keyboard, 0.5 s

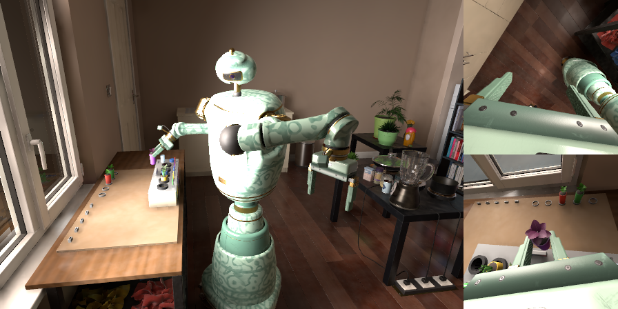R -444 560 1570, -71 64 -30, -39 0 92, 33. L 278 380 720, 1 100 0, -62 0 78, 110. Base. Camera 772, 0 33 94, 100 -1 0

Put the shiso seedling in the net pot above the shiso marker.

R> d58 f22 w14 x3
